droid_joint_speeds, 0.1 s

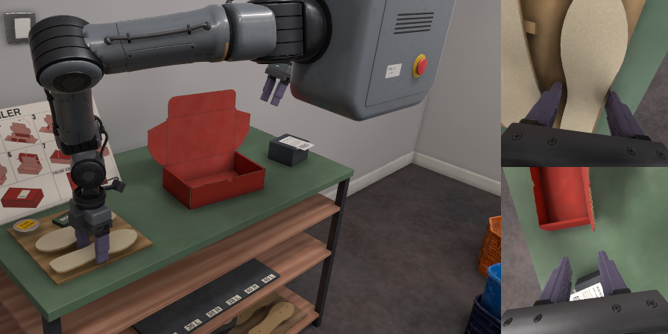R joints 90 58 -101 102 -63 13 -131, 488 -250 241, 3 38 -93, 100 -7 0, 40. L joints 78 72 -126 100 -43 -11 -150, 332 457 30, 0 0 -100, -99 -10 0, 66. Torso joints 461. Base. Camera -555 872 707, 63 -65 -42, -68 -73 9

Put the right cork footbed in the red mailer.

[0.00, 0.00, 0.00, 0.00, 0.00, 0.00, 0.00, 0.57, 0.00, 0.00, 0.00, 0.00, 0.00, 0.00, 0.00, 0.32, 0.000, 0.000, 0.000, 0.00]
